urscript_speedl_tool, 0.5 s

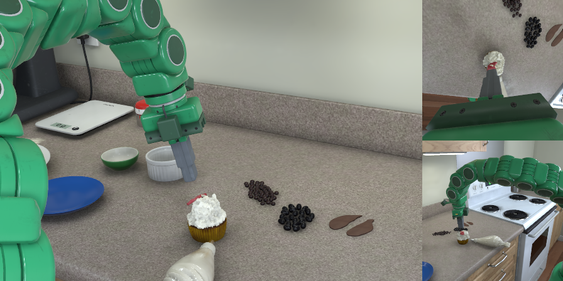R -74 481 1095, 19 98 -2, 97 -19 -13, 0. Camera 1517, -3 36 93, 100 8 0

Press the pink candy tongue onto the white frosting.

speedl(in_tool([0.000, -0.006, 0.042, -0.10, -0.27, -0.04]), a=5)
rq_move(255)
